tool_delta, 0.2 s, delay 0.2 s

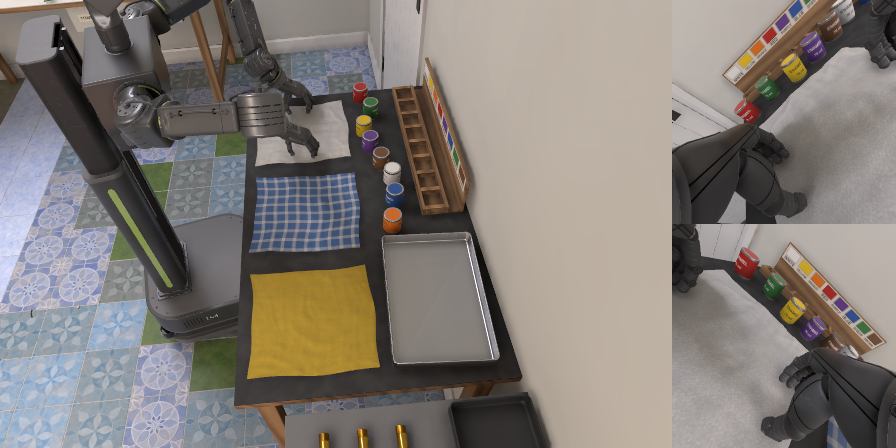R -153 984 1047, 0 100 0, 99 0 11, 46, tips 13 10 104, 18 68 106, 3 69 105, -10 69 102, -24 70 92. L -173 984 1237, 0 100 0, -100 0 -10, 46, tips 13 -10 104, 18 -68 106, 3 -69 105, -10 -69 102, -23 -70 92. Base. Camera 998, -4 79 62, 100 5 0

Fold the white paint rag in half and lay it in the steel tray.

R500499504t500500500i500500500m500500500r500499500 L500500503500500500500t500500500i500500500m500500500r500501500l500500500
